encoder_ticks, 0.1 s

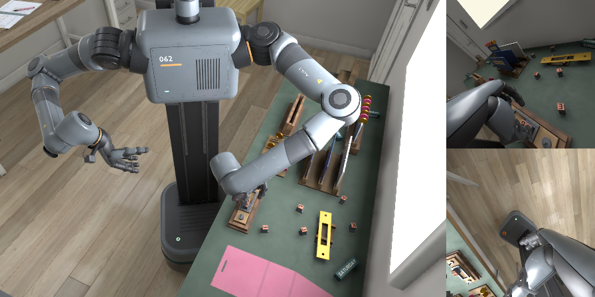R joints -33 59 12 134 -90 92 -64, 250 -180 219, -10 91 -39, -20 -41 -89, 96, tips 17 -13 122, 29 106 123, 6 107 125, -18 107 121. L joints 74 50 -100 108 -99 93 17, 347 166 95, 8 -2 -100, 50 -87 6, 25, tips 16 -18 123, 26 -75 125, 6 -44 74, -13 -40 67. Torso joints 724. Base. Camera 941 -17 1009, -66 9 -74, 12 99 2
1676,2718,2190,3576,1023,3095,1319,96,17,-13,122,29,106,123,6,107,125,-18,107,121,2885,2612,909,3274,925,3107,2242,25,16,-18,123,26,-75,125,6,-44,74,-13,-40,67,724,0,0,2048

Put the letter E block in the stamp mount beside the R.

1675,2717,2190,3576,1023,3095,1319,96,17,-13,122,29,106,124,6,107,125,-18,107,121,2842,2665,956,3239,1000,3063,2367,25,17,-18,123,26,-75,125,6,-44,74,-13,-40,67,724,0,0,2048
